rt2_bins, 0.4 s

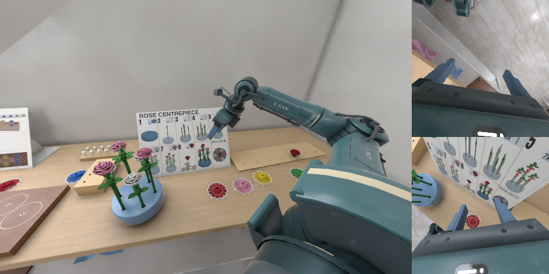R 432 -423 218, 48 12 -87, 23 -97 -1, 61. L 338 331 189, 0 0 -100, 0 100 0, 110. Base. Head -43 30. Camera 96 -62 478, 64 -59 -50, -68 -73 0

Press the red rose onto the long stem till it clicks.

0 96 51 110 129 128 127 113 128 128 128 128 128 128 0 128 128 128 128 128
